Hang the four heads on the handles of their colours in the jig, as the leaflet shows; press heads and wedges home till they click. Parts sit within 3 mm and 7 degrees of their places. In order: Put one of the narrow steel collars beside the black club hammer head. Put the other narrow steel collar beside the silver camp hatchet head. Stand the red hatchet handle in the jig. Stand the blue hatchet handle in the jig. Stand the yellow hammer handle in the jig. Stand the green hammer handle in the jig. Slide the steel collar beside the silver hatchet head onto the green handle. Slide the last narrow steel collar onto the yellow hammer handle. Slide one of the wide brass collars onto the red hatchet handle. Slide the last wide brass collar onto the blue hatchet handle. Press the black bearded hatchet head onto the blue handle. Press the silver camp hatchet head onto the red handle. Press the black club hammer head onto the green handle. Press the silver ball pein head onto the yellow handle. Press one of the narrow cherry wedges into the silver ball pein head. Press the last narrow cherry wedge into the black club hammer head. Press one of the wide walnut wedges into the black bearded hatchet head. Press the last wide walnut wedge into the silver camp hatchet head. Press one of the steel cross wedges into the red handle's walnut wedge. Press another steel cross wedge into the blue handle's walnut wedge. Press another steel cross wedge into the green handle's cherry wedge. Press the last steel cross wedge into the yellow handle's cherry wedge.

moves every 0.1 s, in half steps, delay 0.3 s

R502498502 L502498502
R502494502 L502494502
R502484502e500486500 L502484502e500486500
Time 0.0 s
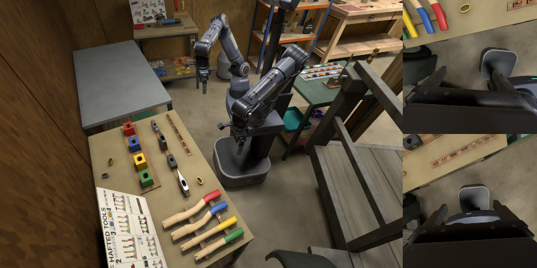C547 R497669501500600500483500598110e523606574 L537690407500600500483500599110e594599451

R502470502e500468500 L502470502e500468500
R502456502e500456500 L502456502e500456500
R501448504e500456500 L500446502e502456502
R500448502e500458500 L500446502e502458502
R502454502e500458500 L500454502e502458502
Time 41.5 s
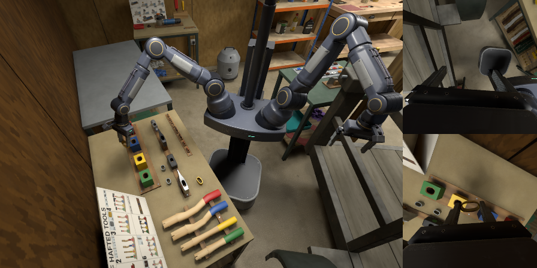C547 R393701421486597481412497548047e444597478 L644658377500600500405500531110e632568448

R557450502502460498500
R555452503502462498500
R557450500502462498500
R557450500502462498500e530474519
R555450501502462500500e531476517
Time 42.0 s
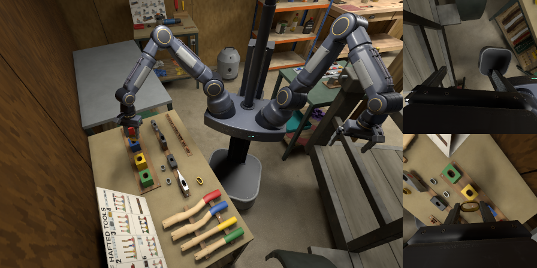C547 R408688421495598480401497514047e452588483 L644658377500600500405500531110e632568448

R555450503502462498500
R555450503502462498500
R555452503502462498500
R549458502502466500500
R541464503502472500500
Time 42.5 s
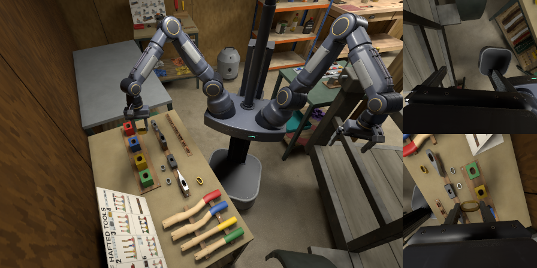C547 R422675421503598482402499478047e462581487 L644658377500600500405500531110e632568448

R531470503502478498500
R525478502502484498500
R513488502502492500500
hold
hold
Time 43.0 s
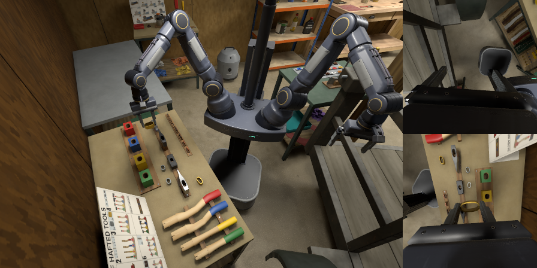C547 R432667421508598484410500455047e469576488 L644658377500600500405500531110e632568448

hold
hold
hold
R500500502
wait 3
B499499496
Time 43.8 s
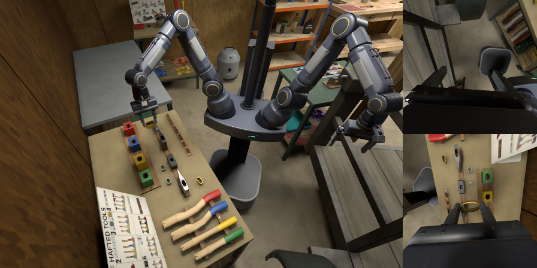C547 R433667421508599485411500454047e469576488 L644658377500600500405500531110e632568448

B498496484
B496492468
B493488453
R497500505 B491486442
B491485434
B490484430
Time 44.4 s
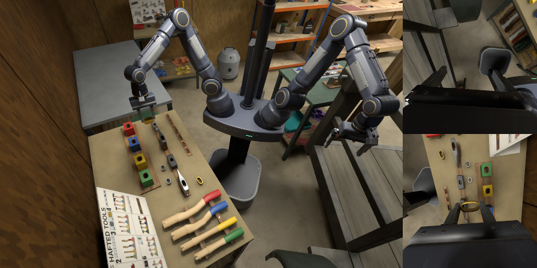C547 R426667434506599485407500462047e468576498 L633658373500600500408500539110e627568445

B491484434
B492486442
B493489454
B495492469
B498496484
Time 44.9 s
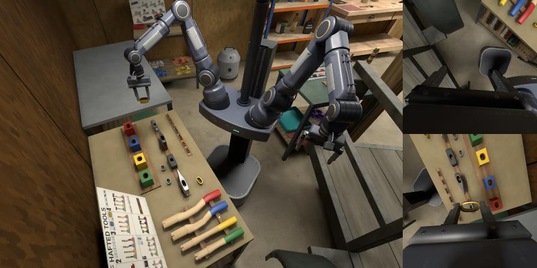C547 R414667476503599483401500485047e470576528 L600658367500600500420500560110e611568438

B500497489
B500494479
B499489462
B498485448
B497483438
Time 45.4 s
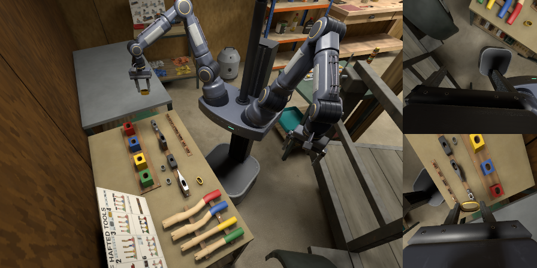C547 R412666490501599483400500494047e472576538 L589659366500600500425500566110e605568436

B497482433
B497481431
B498482435
B498485445
B499488458
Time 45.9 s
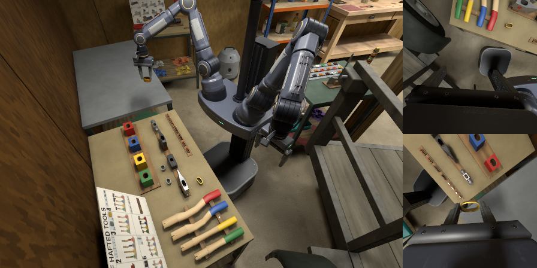C547 R410667530497599483401500516047e479576562 L554658369500600500442500581110e586568433

B499493474
hold
hold
hold
hold
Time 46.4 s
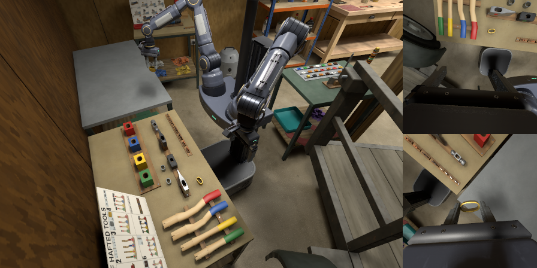C547 R413667553495599484404500529047e486576575 L534658375500600500453500588110e575568433

hold
B500500499
B502501493
B504501487
B503501489
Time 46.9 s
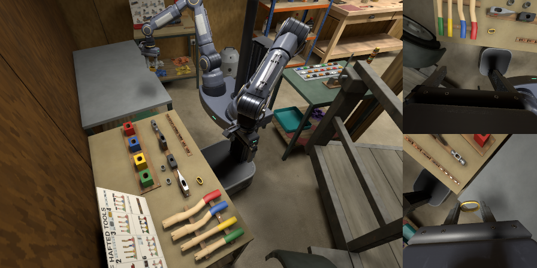C547 R413667553495599484404500529047e486576575 L535658374500600500453500588110e575568433

hold
hold
hold
hold
L500502500500500500460
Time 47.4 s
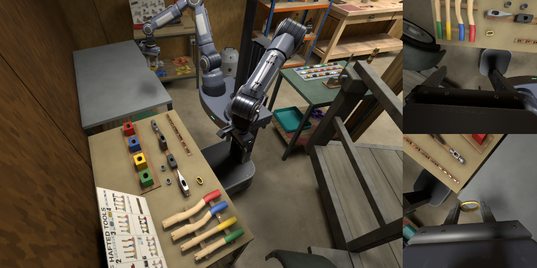C547 R414667555495599484405500532047e487576576 L530658374500600500455500590110e573568432

L493512495502500498460
L486528490501500496460
L475546482503498493460
L466560477505498493461
L459572475507498491500
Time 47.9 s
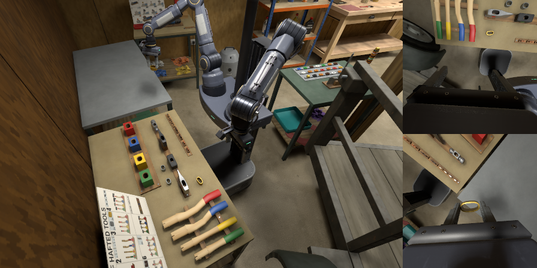C547 R414667555495599484405500532047e487576576 L529661373502600501455500589091e570569428

L455580471506498489500
L452582470506496489500
L455582471506496489500
L455584471506498489500
L455582471504498489500
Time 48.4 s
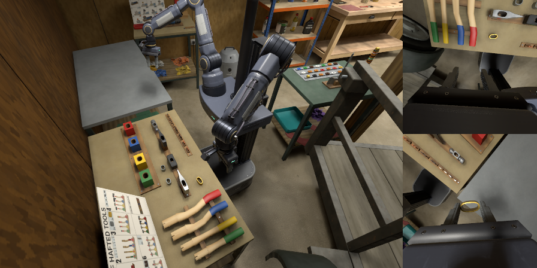C547 R414667555495599484405500532047e487576576 L517681366511599507453499588052e554576407

L454582469504498489500
L452582470506498489500
L452584470506498489500
L455580471504498489500
L455580471504496489500
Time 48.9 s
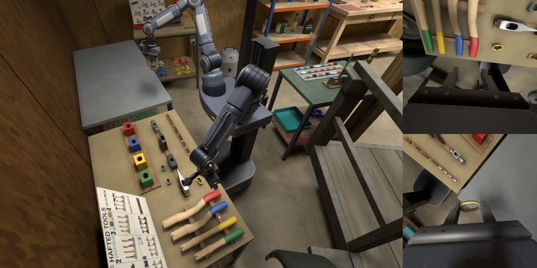C547 R414667555495599484405500532047e487576576 L504703358522597513451499587052e533594389

L455578471507496491500
L459570475507498491500
L466562479505498491500
L475544484
L484528491502500498500
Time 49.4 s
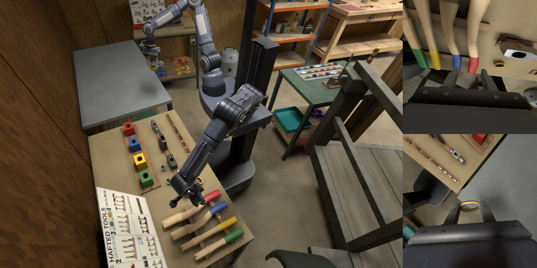C547 R414667555495599484405500532047e487576576 L492725350532593520448499586052e516620380

L493514495
hold
L502498500498500500500
hold
hold
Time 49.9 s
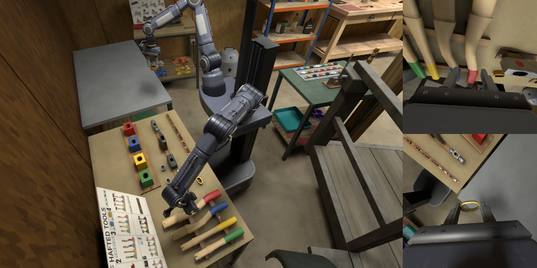C547 R414667555495599484405500532047e487576576 L487732348535591522448499585052e511631379

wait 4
L502498502
hold
hold
L502512500
L502526500
L502538502
L500542500498500500500
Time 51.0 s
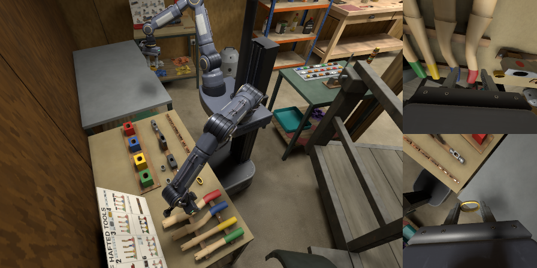C547 R414667555495599484405500532047e487576576 L488732348535591521448500585052e511631379

L500542500
L500538502
L502534502
L502532502
L502528500
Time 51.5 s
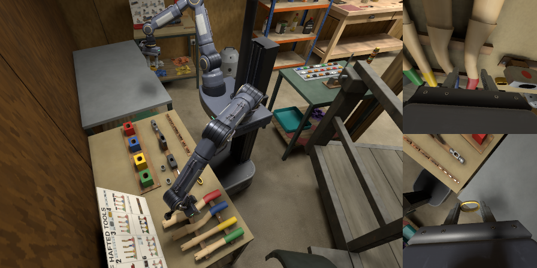C547 R414667555495599484405500532047e487576576 L487743347535592521448501585052e509640379

L502522500
L502514502
hold
hold
L500498500
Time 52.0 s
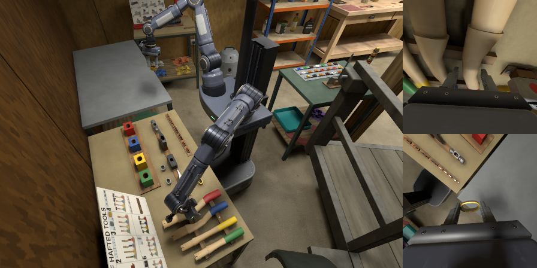C547 R414667555495599484405500532047e487576576 L488750348535592521448500585052e509646379

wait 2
L502498502500500500460
L502498502500500500460
L502498500500500500460
hold
L502500502500500500463
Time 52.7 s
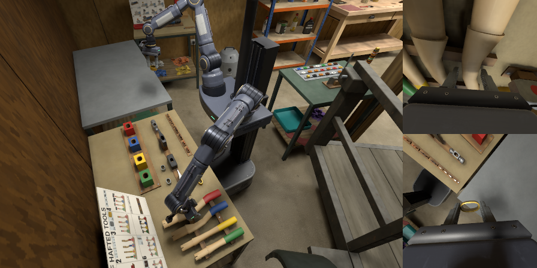C547 R414667555495599484405500532047e487576576 L488751348535592521448501585052e509646379

hold
hold
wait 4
L500482502
L499462504
L491436510496500503500
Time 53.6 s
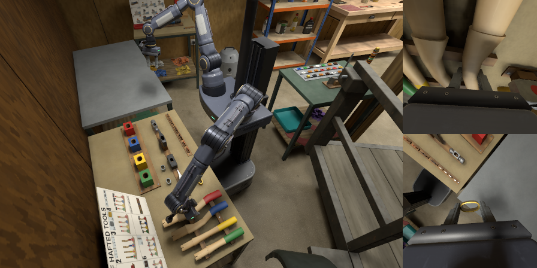C547 R414667555495599484405500532047e487576576 L488751348535591521448501585034e509646379

L483422521495500505500
L466416538489500508500
L453428555485498509500e495410531
L444438566484498511500
L441442571484498511500
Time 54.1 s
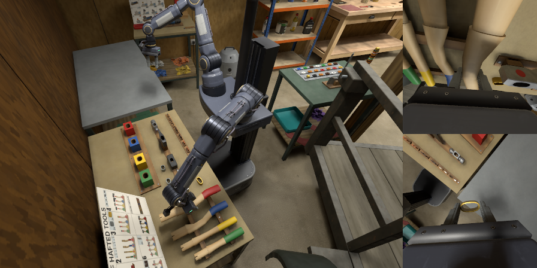C547 R414667555495599484405500532047e487576576 L483735352531594516448503585034e509628382

L439444571482498511500
L439446571482498513500
L439444571482500513500
L439442571484500511500
L439444571484498511500
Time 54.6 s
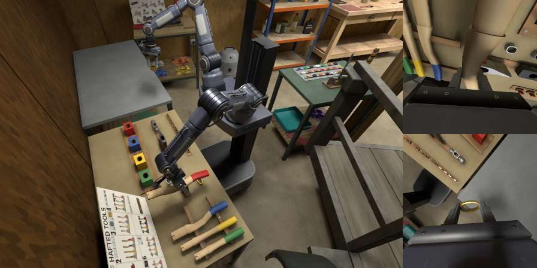C547 R414667555495599484405500532047e487576576 L468720370521598501445511583034e506608395

L439444571482498513500
L441446569482500513500
L439442571482500513500
L441444571482498511500
L439444571480498512500
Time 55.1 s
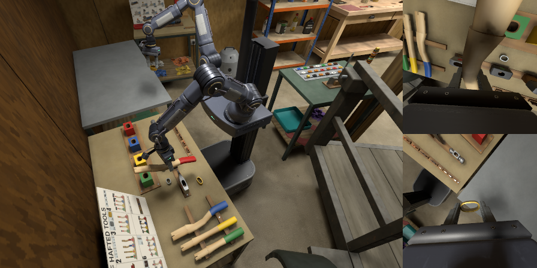C547 R414667555495599484405500532047e487576576 L451706390509598484443518580034e502595412

L437446570480500514500
L437450572482500515500
L437456574485502517500
L434460576483502519500
L430466577486504523500
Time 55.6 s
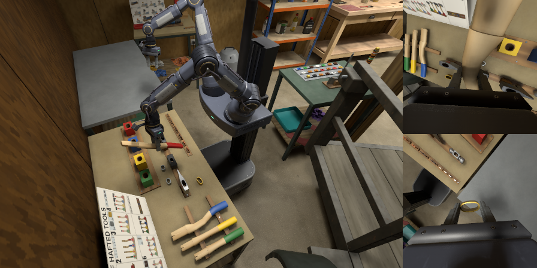C547 R414667555495599484405500532047e487576576 L436693407499595469440524576034e499589428

L428472577486504525500e482508562
L428480577486506527500
L428488579489508528500
L423494582491510530500
L424498580491512532500
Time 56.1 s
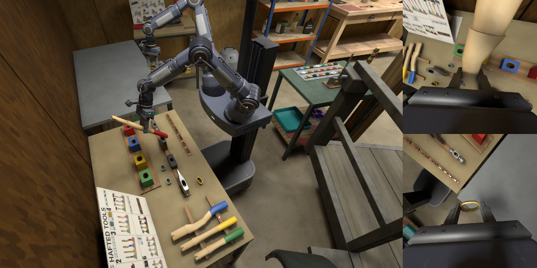C547 R414667555495599484405500532047e487576576 L418684428480588456437523574034e495589446

L424506580492514534500
L426512580494514536500
L426516580494514536500
L430518575494514536500
L430518575496516535500
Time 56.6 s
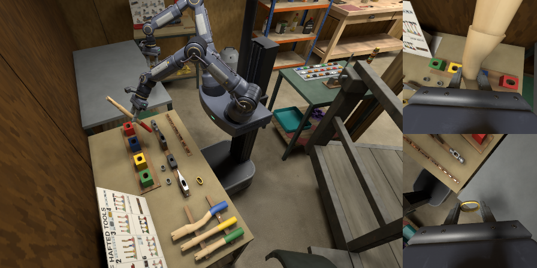C547 R414667555495599484405500532047e487576576 L395685452449572453440509580034e489599470

L431518573496516535500
L436516568496514533500
L447512558497512529500
L463508543497510521500
L476506528498506514500
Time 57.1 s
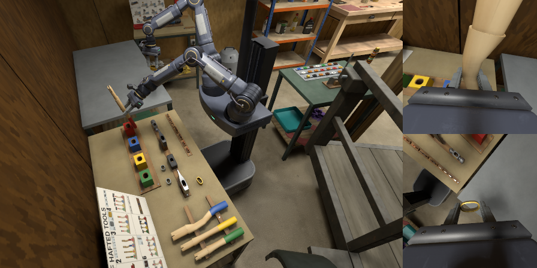C547 R414667555495599484405500532047e487576576 L378690470426552458449497586034e487614488

L490500512
L498498502498502502500
hold
hold
hold
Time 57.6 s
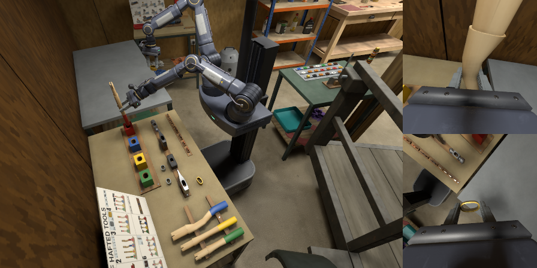C547 R414667555495599484405500532047e487576576 L370692479417541462456492589034e487629496

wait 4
L503496495
hold
hold
L504496499
hold
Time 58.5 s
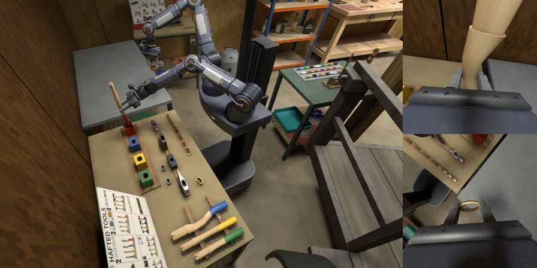C547 R414667555495599484405500532047e487576576 L370692479417541463456492589034e487629496

L504498499500498502500
L504508499502498502500
L502516500505498503500
L502518498
L504514499
L504510499
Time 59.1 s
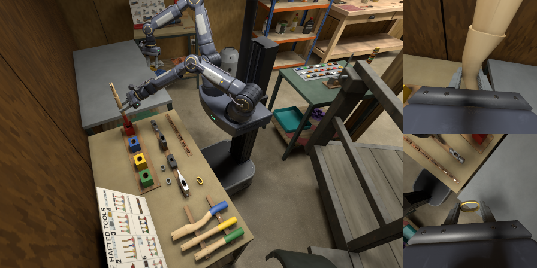C547 R414667555495599484405500532047e487576576 L370694479417541462455490589034e486631497

L504512499
L502512500
L504510499
L504504499
hold
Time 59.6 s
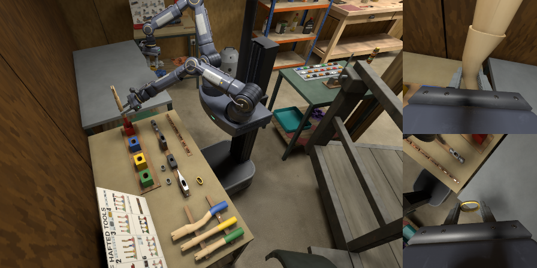C547 R414667555495599484405500532047e487576576 L370698479417540462455489589034e486634497

hold
hold
L504512499e492506491
L504528499e490520491
L504538499e491530495
L502536500e493532497
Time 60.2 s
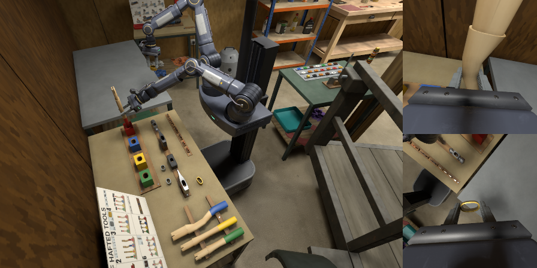C547 R414667555495599484405500532047e487575576 L370699479417540462455489589034e486635497

L504534499e493530497
L504528499e496528499
L504520499
L504514499
hold
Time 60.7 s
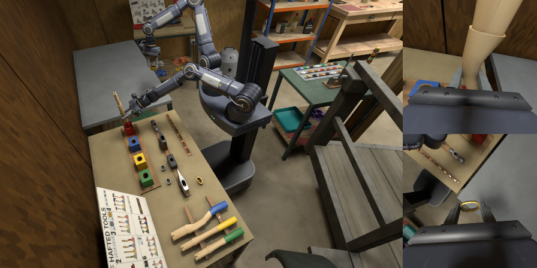C547 R414667555495599484405500532047e487575576 L370710479417540462455489588034e484643497

hold
L504498499
hold
hold
hold
L504498499500500498522
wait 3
